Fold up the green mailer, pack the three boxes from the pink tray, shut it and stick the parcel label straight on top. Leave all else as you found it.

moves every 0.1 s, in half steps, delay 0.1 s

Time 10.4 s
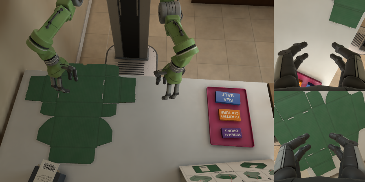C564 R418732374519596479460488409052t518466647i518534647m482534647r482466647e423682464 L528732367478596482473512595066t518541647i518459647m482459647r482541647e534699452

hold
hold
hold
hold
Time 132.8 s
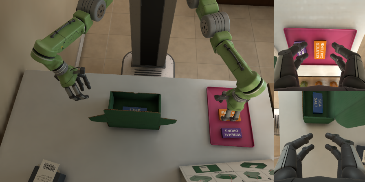C564 R439724362539589478493479402032t519476647i518524647m482524647r482476647e449682444 L601742349499600500507500600066t518541647i518459647m482459647r482541647e579686423

L540502500
L514500502
hold
hold
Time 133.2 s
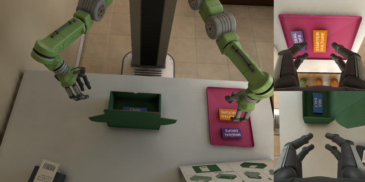C564 R439724362539589478493479402032t519476647i518524647m482524647r482476647e449682444 L609743348500600500507500600066t518541647i518459647m482459647r482541647e584686421

hold
L499498502
hold
L499498502
L496498502
hold
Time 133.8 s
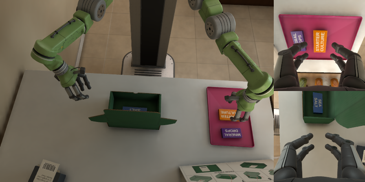C564 R439724362539589478493479402032t519476647i518524647m482524647r482476647e449682444 L609743348500600500507500600066t518541647i518459647m482459647r482541647e584686422

hold
hold
L503530505
L505564510
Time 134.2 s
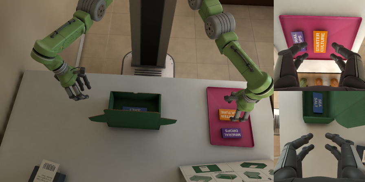C564 R439724362539589478493479402032t519476647i518524647m482524647r482476647e449682444 L608743348500600500507500600066t518541647i518459647m482459647r482541647e584686422

L505580510500498500500
L503574505
L500552503
L499528502
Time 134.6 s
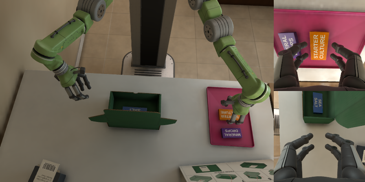C564 R439724362539589478493479402032t519476647i518524647m482524647r482476647e449682444 L609758349500600500506500600066t518541647i518459647m482459647r482541647e584692422

L497510503
L499502504m500499500
hold
hold
